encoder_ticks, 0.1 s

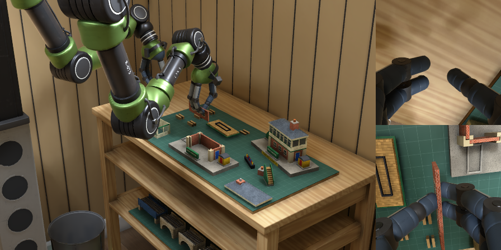R joints -30 16 98 -16 -83 -153, 541 12 111, -9 1 -100, -100 1 9, 0, tips 0 -7 144, 12 8 146, -12 7 146. L joints 21 20 88 42 -105 101, 575 338 92, 0 0 -100, 34 -94 0, 18, tips 0 18 145, 12 -17 147, -12 -17 147. Torso joints 702. Base. Camera -471 -1318 862, 53 73 -44, 81 -59 -1
1712,2233,3165,1860,1101,312,0,0,-7,144,12,8,146,-12,7,146,2292,2278,3051,2524,855,3195,18,0,18,145,12,-17,147,-12,-17,147,702,0,0,2048

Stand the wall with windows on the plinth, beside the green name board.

1760,2143,3304,1889,1052,256,0,0,22,125,12,-17,132,-12,-19,131,2292,2278,3051,2524,855,3195,17,0,17,145,12,-16,146,-12,-17,147,702,0,0,2048
